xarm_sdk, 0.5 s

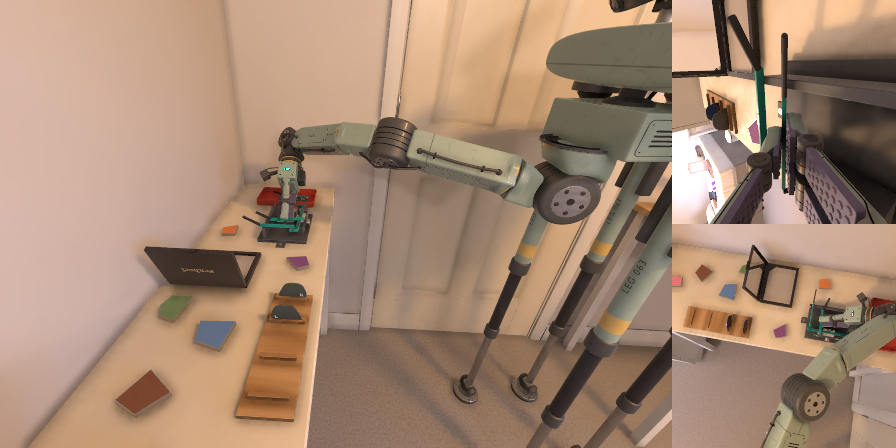R 810 -212 55, 11 78 -62, -12 -61 -79, 3. Base. Camera 773 535 440, -12 -87 -48, -99 12 3
arm.set_servo_cartesian([809.9, -212.0, 55.2, -128.1, 1.5, -9.2])
arm.set_gripper_position(22)
base.move(0.0, 0.0, 0.0)

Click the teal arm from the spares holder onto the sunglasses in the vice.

arm.set_servo_cartesian([809.9, -217.9, 71.6, -133.0, 0.1, -9.8])
arm.set_gripper_position(0)
base.move(0.0, 0.1, 0.0)
